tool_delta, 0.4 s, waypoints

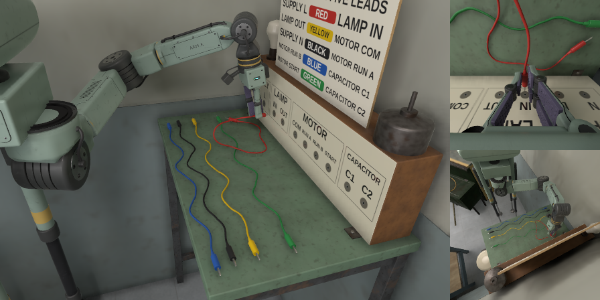R 101 414 909, 20 98 6, -28 0 96, 11. Base. Camera 504, 1 52 86, 100 -1 0

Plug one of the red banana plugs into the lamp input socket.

R492500500500500499489
